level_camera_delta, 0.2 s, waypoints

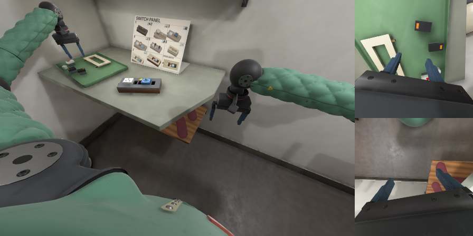R 211 392 343, 0 100 -2, -98 0 21, 110. L -658 302 824, 1 100 0, -89 1 -46, 64. Base. Camera 1198, 0 74 67, 100 0 0

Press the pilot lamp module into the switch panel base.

R500500500500501500500 L440500530500471501500 B500500500
